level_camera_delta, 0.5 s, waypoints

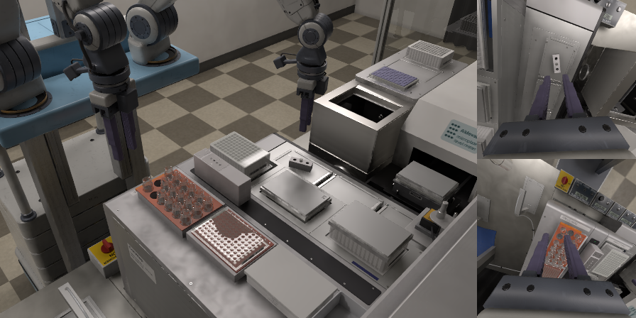R -224 503 689, 0 100 0, 46 0 89, 31. L 170 605 937, 0 100 0, 42 0 91, 24. Camera 1672, 0 61 79, 100 0 0

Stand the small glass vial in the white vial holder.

done
